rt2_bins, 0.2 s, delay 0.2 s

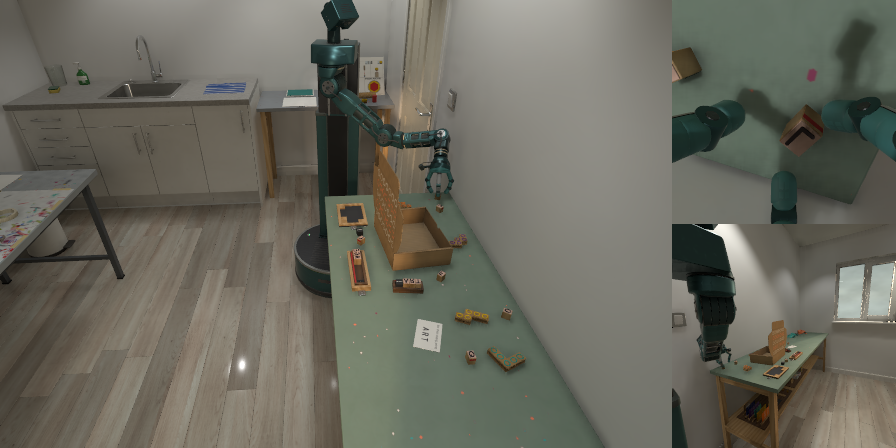R 327 524 45, 22 6 -97, -97 13 -21, 56, tips 0 -37 152, 31 18 153, -32 18 153. Base. Camera 1967 307 929, -82 -13 -55, -15 99 -1

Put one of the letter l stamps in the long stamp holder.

0 128 128 126 128 128 128 158 128 128 128 128 128 128 128 128 128 128 128 128
